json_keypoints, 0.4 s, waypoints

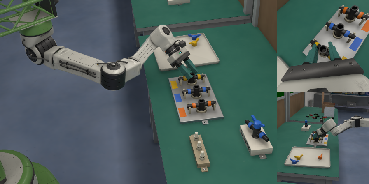R 849 -401 862, 18 -71 -68, -97 -25 0, 38. Base. Camera -158 -1506 1886, 43 68 -60, 80 -59 -8
{"arm": {"points": [826.8, -315.3, 943.7, 876.6, -393.4, 862.2, 820.8, -407.7, 862.2]}, "base": [0.0, 0.0, 0.000]}

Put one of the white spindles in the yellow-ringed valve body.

{"arm": {"points": [802.8, -348.3, 974.4, 849.1, -426.4, 892.1, 801.2, -439.3, 892.3]}, "base": [-0.2, -0.3, 0.001]}
